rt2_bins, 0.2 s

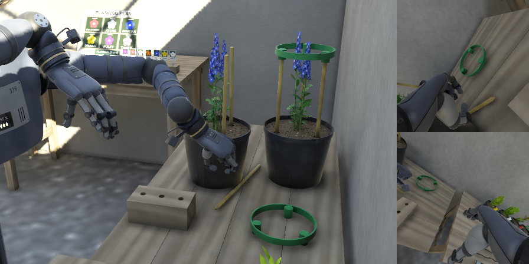R 433 -83 355, 0 0 -100, 100 0 0, 96, tips 15 -12 123, 21 106 124, 4 106 125, -13 107 122, -28 104 102. L 601 279 110, 3 30 -95, -100 4 -2, 13, tips 17 -26 106, 18 -65 107, 6 -44 73, -10 -40 65, -21 -39 59. Base. Camera 981 -790 686, -36 86 -37, 92 39 0

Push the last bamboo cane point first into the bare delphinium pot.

0 128 128 128 128 128 128 0 128 128 128 128 128 128 128 128 128 128 128 128 128 128 128 128 132 91 128 128 128 222 128 126 128 128 127 128 128 128 128 128 127 128 127 128 128 128 128 128
